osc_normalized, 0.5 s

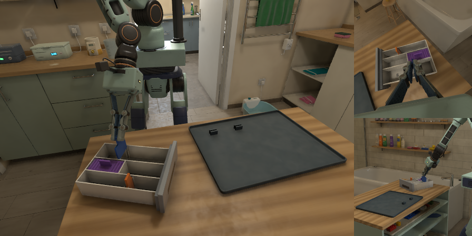R 579 -40 919, 61 -11 -78, -17 -99 0, 5. Base. Camera 984 144 1232, -83 -3 -55, -1 100 -5

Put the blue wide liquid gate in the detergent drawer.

[0.002, -0.002, -0.076, 0.000, 0.000, 0.000, 1.00, 0.000, 0.000, 0.000]
